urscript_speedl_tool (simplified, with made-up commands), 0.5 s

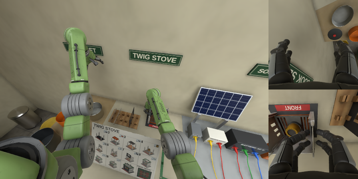R 135 706 490, 3 99 15, -97 0 25, 16, tips 18 -16 146, 18 16 146, -18 16 147, -18 -16 146. L -289 348 607, -8 88 47, -62 32 -71, 126, tips 18 74 147, 18 -74 147, -18 -74 147, -18 74 147. Base. Camera 813, 0 67 74, 100 0 0

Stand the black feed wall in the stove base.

right: speedl(in_tool([-0.003, 0.042, -0.154, -0.14, -0.15, -0.01]), a=5)
right: rq_move(222)
right: set_thumb([0.000, 0.000, 0.000])
right: set_index([0.000, 0.000, 0.000])
right: set_middle([0.000, 0.000, 0.000])
right: set_ring([0.000, 0.000, 0.000])
left: speedl(in_tool([0.000, 0.000, 0.000, 0.00, 0.00, 0.00]), a=5)
left: rq_move(0)
left: set_thumb([0.000, 0.000, 0.000])
left: set_index([0.000, 0.000, 0.000])
left: set_middle([0.000, 0.000, 0.000])
left: set_ring([0.000, 0.000, 0.000])
set_base([0.000, 0.000, 0.000])
